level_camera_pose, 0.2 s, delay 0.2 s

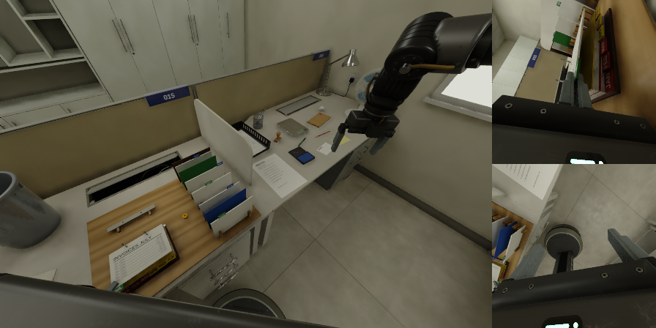R 347 348 400, 0 100 0, 99 0 -12, 110. L -457 707 87, 36 6 93, 9 99 -10, 4. Base. Camera 776, 0 72 69, 100 0 0
R587587350500600500599500488110 L386677272536506593509599490004 B500500500

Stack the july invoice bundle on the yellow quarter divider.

L386677272536506593509599490016
